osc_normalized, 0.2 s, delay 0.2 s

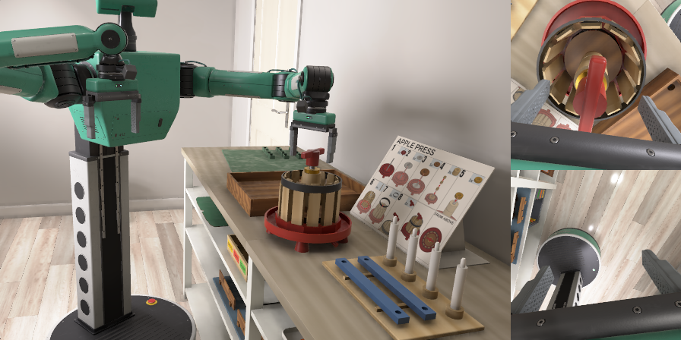R 463 -329 321, 0 0 -100, 0 -100 0, 110. L 726 128 242, 1 -1 -100, -100 -1 -1, 109. Base. Camera 1413 -971 530, -61 75 -26, 77 64 5

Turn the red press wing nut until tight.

[-0.002, 0.002, 0.001, 0.000, 0.000, 0.000, -1.00, -0.015, -0.047, 0.005, 0.001, -0.002, 0.014, -0.99, 0.000, 0.000, 0.000]
